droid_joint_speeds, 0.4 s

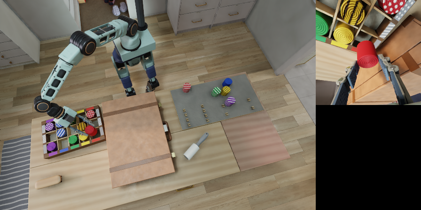R joints 56 59 -7 53 38 76 -109, 490 -477 154, 41 32 -85, -61 80 1, 53. Torso joints 423. Base. Camera 888 -196 1116, -34 16 -93, 44 90 -1

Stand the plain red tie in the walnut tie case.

[0.00, 0.01, 0.00, -0.01, 0.00, 0.00, 0.00, 0.64, 0.000, 0.000, 0.000, 0.000]
